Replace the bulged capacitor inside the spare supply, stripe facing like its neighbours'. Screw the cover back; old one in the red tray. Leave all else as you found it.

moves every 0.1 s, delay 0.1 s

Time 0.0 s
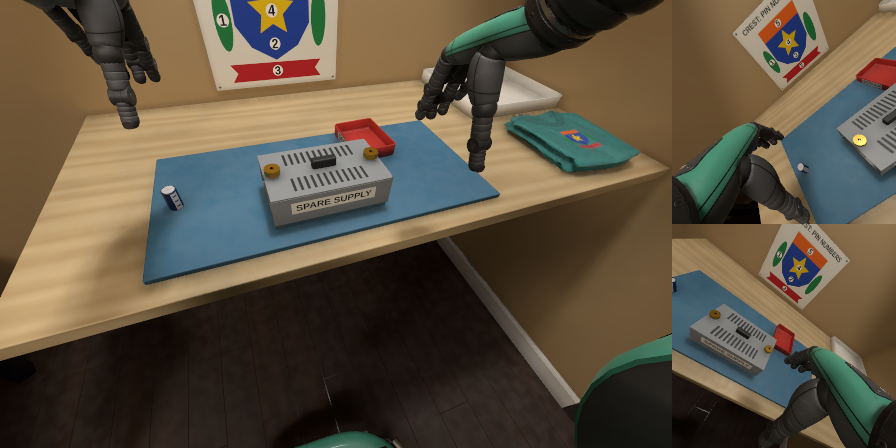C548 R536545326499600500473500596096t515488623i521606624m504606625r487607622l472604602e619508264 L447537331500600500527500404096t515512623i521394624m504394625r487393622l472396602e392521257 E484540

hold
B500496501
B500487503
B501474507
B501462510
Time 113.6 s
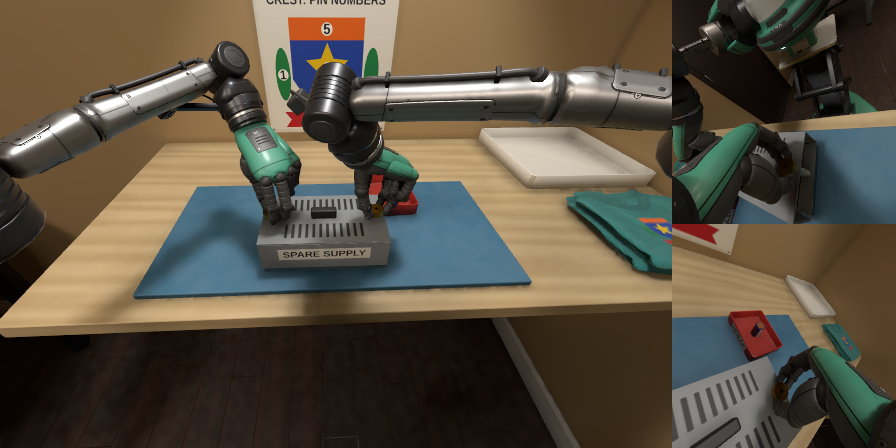C541 R519576346500600500583500556019t512528624i523563625m506562625r490542556l478542551e574516295 L474577344500600500441500581019t514471624i523436625m506438625r490458556l478458551e427533292 E497533

R499499500500470499500t501498500i500502500m500501499 L499498499499470500500t500501499i500498500m500497500
R500499500499458499500t501498500i500503500m500502499e535497486 L499499499499457500500t500501500i500497500m500497500e455501482
R501500500499449500500t501497500i500504500m500503500 L500499498499448500500t501503500i500496500m500497500
R501500499499445500500t501497500i500504500m500506500r500499502l501498502e546506478 L500499498499444499500i500497500m500497500e450496471
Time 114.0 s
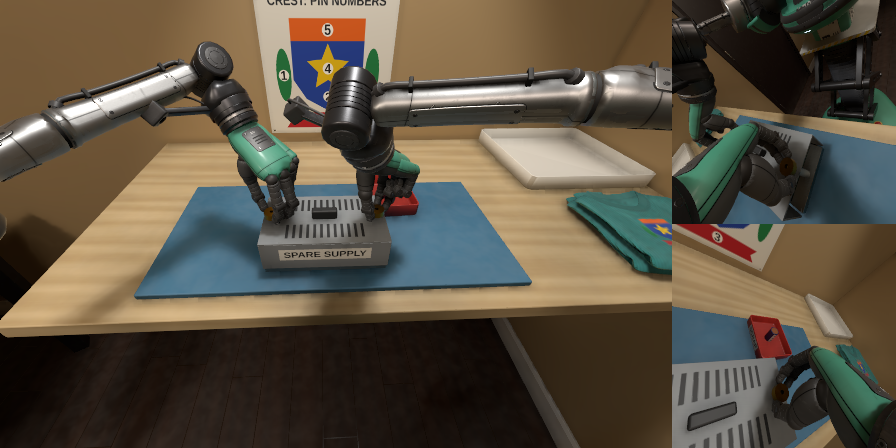C541 R519575346500600500547500588025t513525624i524565625m506565624r491541557l478542551e588516290 L474576344499600500410499545025t514473624i523433625m506434625r491459557l478459552e410533286 E497533

R501499499500444500500t502497500i500504501m500505501r499499506l500499503 L500499498500443499500t500502500m500498500
R501499499500446500500t502499501l500498505 L501499498500445499500t500501500m500497500r500500501l501500501
R501500500499449500500t501500500l500499503e527513483 L501499499500448498500r499500504e475484475
R501501500499451501500r500500502l501498503 L501500499500451498500t501501500i500499500r500501504l501501505
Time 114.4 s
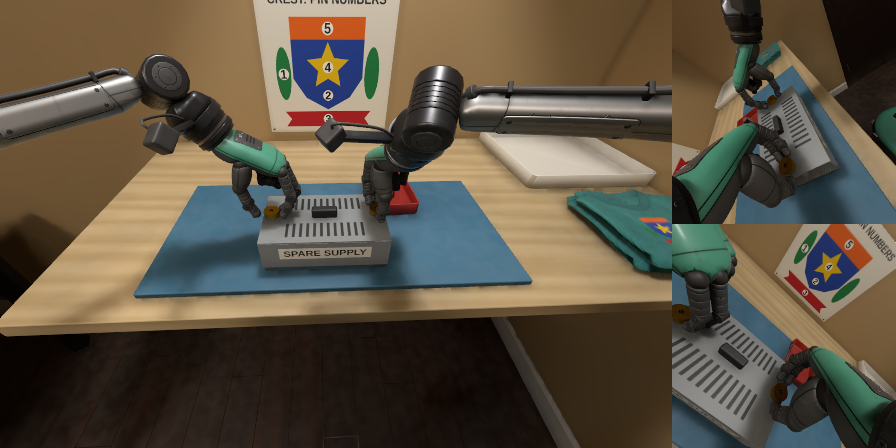C541 R519575346501600500468500595033t515522625i524570626m506570625r490540562l478540555e603521282 L474576344498600500406499465030t514475624i523430625m506431625r491459558l478459552e395528274 E497533

R501500500499453501500r500500502l501499503 L501500499500453499500t501501501r499501506
R501500500499454501500r500500502 L501501499499454499500l500501503
R500499501499453501500r500500502e500511502 L501500499499454499500m501500500r500499503l500500502e506490504
R500500501499452501500l500500501e486522515 L500500500500452500500r500500502l500500502
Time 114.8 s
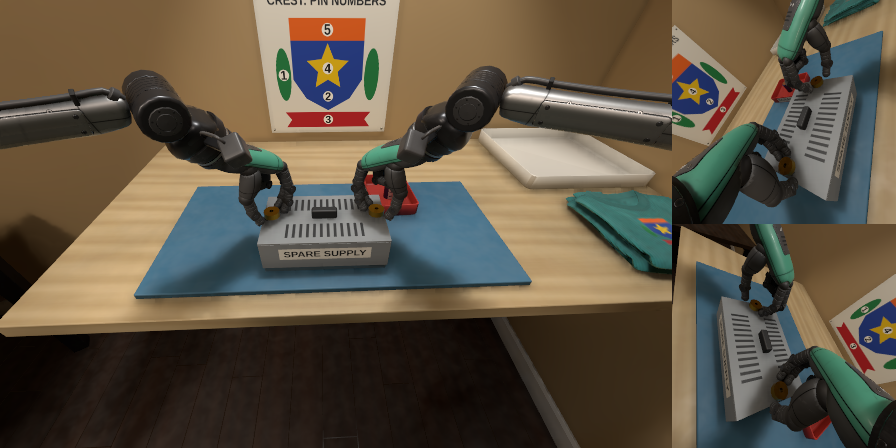C541 R519575346501600500415501553032t515523624i524570626m506570625r490540565l479539558e604527282 L474576344500600499450499413032t515476624i523430625m506430625r490460564l479460557e394522272 E497533

R499499501499449500500 L500500501500449501500r500500502e521492519
R500500499499445500500 L500499501500446501500r500500501
R500500500499443500500e456507526 L500501501499444500500l500500501e539492528
R500498500499444500500i500499500 L500499501499443500500t500499500l500501501e547485526
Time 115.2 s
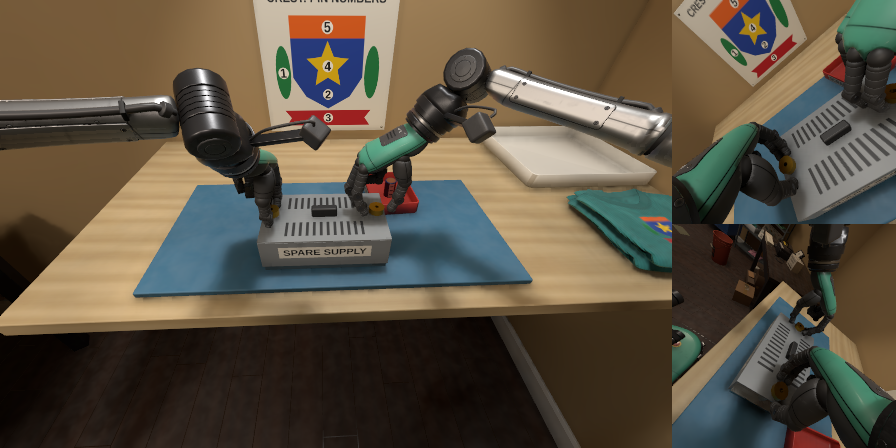C541 R520574346500600500402500479032t515523624i524570626m506570625r490540566l479539559e591534291 L474575344500600500524500403032t515476625i523430625m507430625r490460566l478460559e406518280 E497533

R499499499500446500500t500504500i500494500m500495500 L500500499499445501500t500494500i501504500m500505500
R499500499500449500500e445494517 L501500499499449501500e545496520
R500500500500463499500t500504500i500494500m500495500 L501501499499463501500t500495500i500504500m500505500
R500499500500483498500t500504500m500496500 L500500500499483501500t500500499i500504500m500504500e517497505
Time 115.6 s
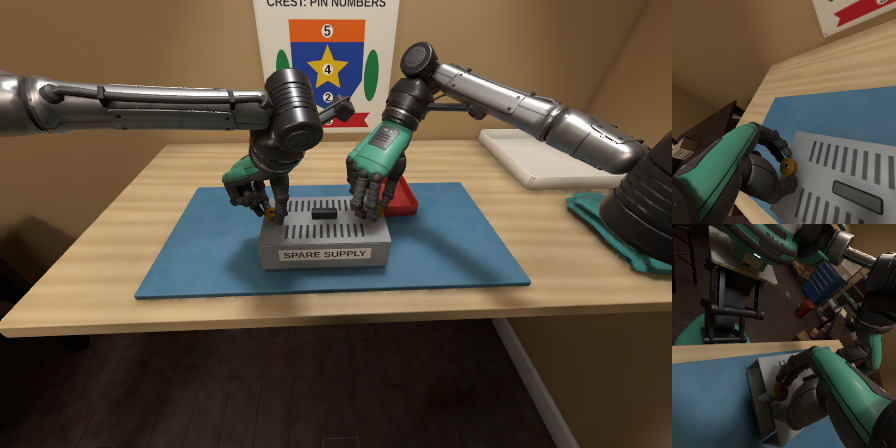C541 R519575346498600500444499417024t515526624i524565626m506566625r490540566l479539559e570533299 L474576345501600501584500446024t515473625i524433625m507434625r490460566l478461560e423516288 E497533

R500499500t500504500i500499499 Lt500500499i500504500
Rt500499500i500498499m500499500 L500499499t501494498i500501499m500502499
Rt501505499i499495499m500497499r500500499 Lt501486497i499502499m499504498r500500497l501499498
Rt501512496i499492498m500494497r500500497l501501498 Lt502481495i499505498m499507497
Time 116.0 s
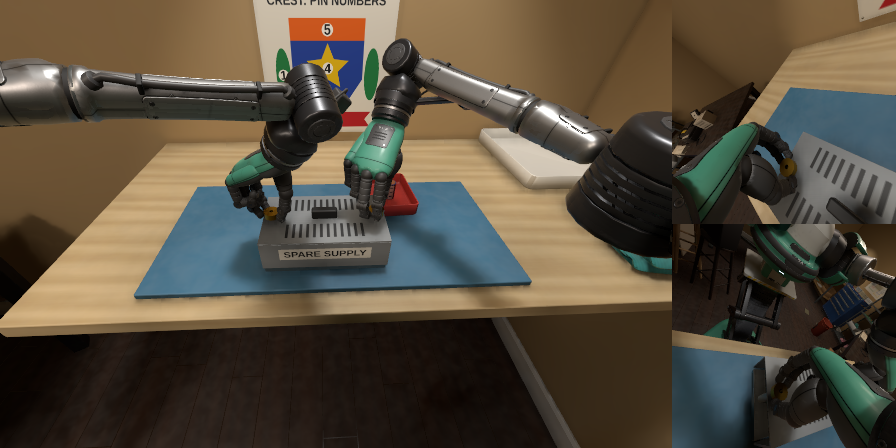C541 R519575346500600500451500413022t515527624i524564625m506565626r490540566l479539559e569533299 L474576344500600500588500453022t515473624i524436625m507436625r490460566l478461559e424515289 E497533

Rt502517495i498490497m499492496 Li499506498r500500497l501499497
R501499501t501513497i499492498m499493497r500500497l501501497 Li499507498r500500497
Rt501512497r500500497 Lt501484496r500500497l500500498
Ri499491498l500500498 Lm500507497r500500497l500500498
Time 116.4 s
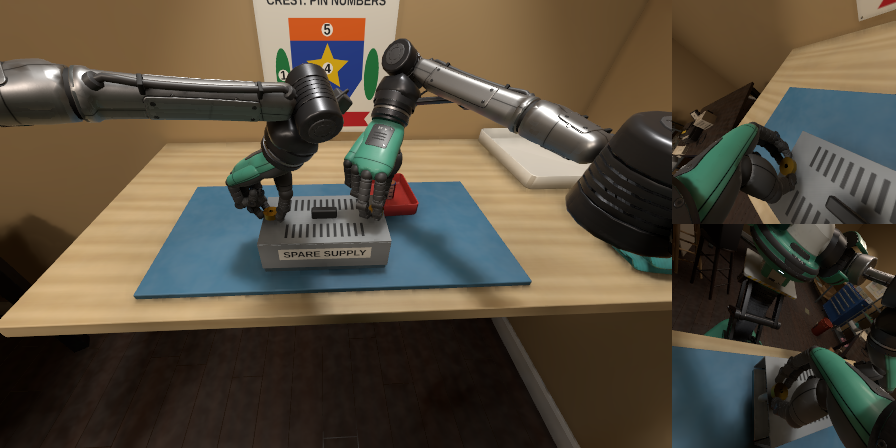C541 R519575346500600500451500413018t515530624i524563626m506564625r490540563l479540556e568533299 L474576344500600500588500453019t515470624i524436624m506437625r490460562l479460556e424515289 E497533

Rt501513496i498490497m500492497r500500497l500500498 L500499500500499500500t500484495r500500497l500500498
Rl500500498
Rr500501497l500501498 L499500500500501500500r500499497l500499498
R500499500500503500500l500501498 L499500500500503500500
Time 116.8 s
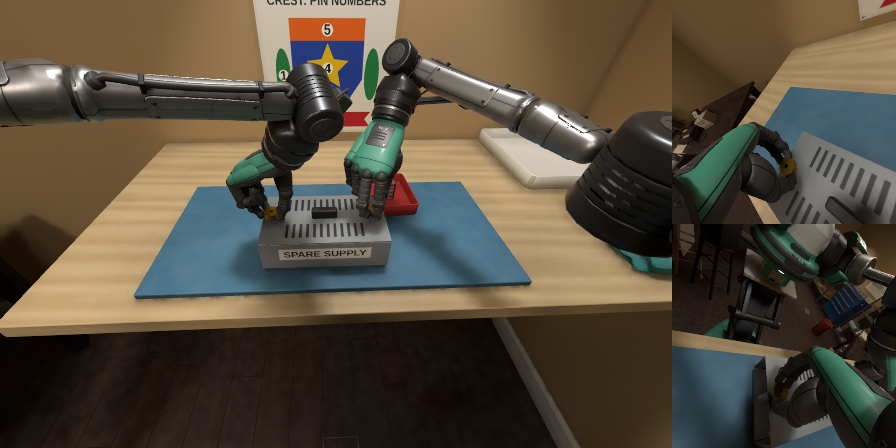C541 R519575347500600500451500413018t515530624i524563626m506564625r490540559l479540554e568533299 L475576344500600500589500454019t515470624i524436624m506437625r490460559l479460554e424515289 E497533

R500500500500509500500 L499499499500508500500
R500500501501522500500r500501498l500501498 L499499499500522500500r499499499l500499498
R501500501501535500500e540501490 L499500499500536500500
R501500500501547500500 L500500499500547500500e463497481
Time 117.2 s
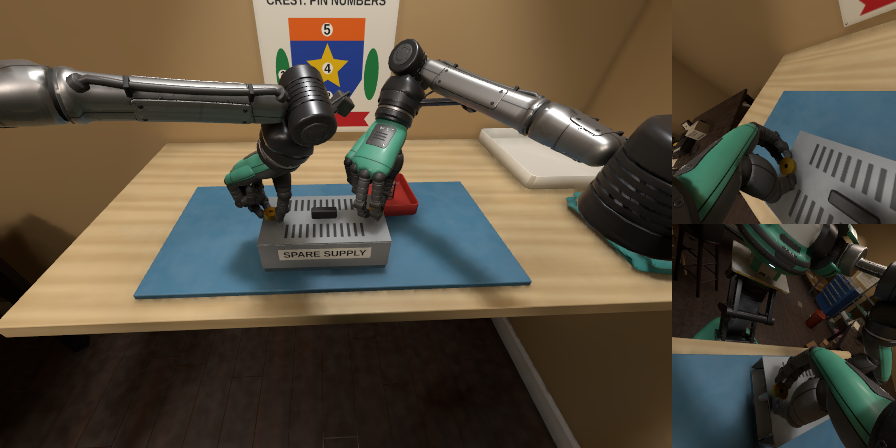C541 R519575346501600500432500426018t515530624i524563626m506564625r490541557l478541552e578533297 L474576344500600500576500435019t515470624i524436624m506437625r490459557l478459552e417515286 E497533

R501500501501554500500r499501499 L500500499500553499500r500498499
R501500501501557500500 L500500499500556499500
R501501501501557501500e543492473 L500499499501556499500e460513474
R501501501501554501500 L500499499501554499500
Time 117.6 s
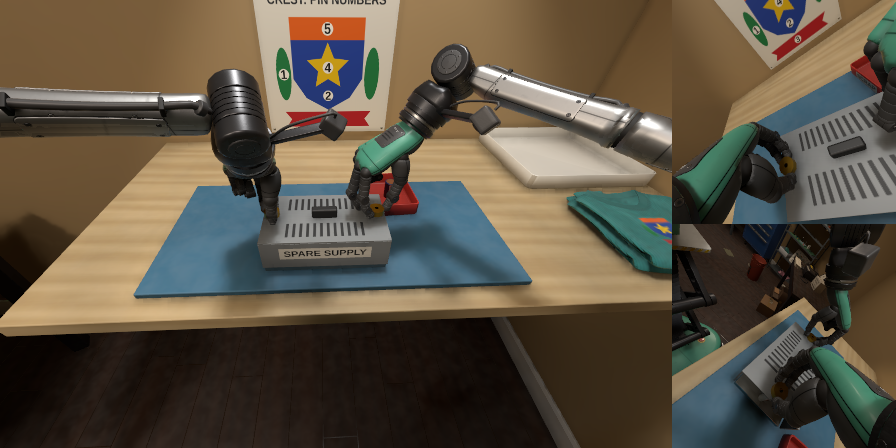C541 R519575346501600500400501495018t515530624i524563626m506563625r490542556l478542551e599531287 L474576344500600499509499400019t515469624i524435625m506436625r490457556l478458551e400518276 E497533

R501501501501551501500 L501499499501551499500t499486496m500509497
R501501502501549500500e514480485 L501499499501549499500
R501501502501547500500t501514496i498490497m500494498r500501500 L501498499501547499500
R502501501502546500500 L501498500501546499500
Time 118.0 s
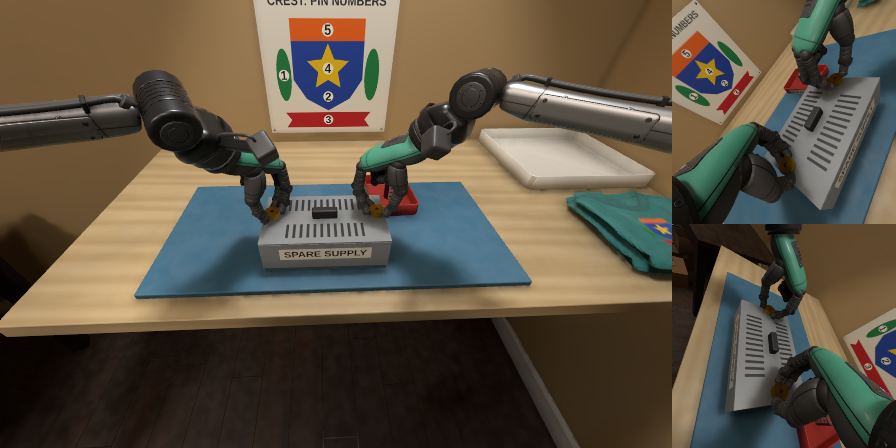C541 R519575346501600499423501564018t515529624i524562625m506562625r489542556l478542551e605524281 L474576344499600500439499420019t514469624i524435625m506435625r490457556l478458551e393525272 E497533

R502500501502548500500e492494505 L501498500501548499500e502511504
R501500502501550500500 L501498500500550499500e514518516
R501500502501553500500 L501498500500552500500
R501500501501555499500m501496499 L501498500500555500500
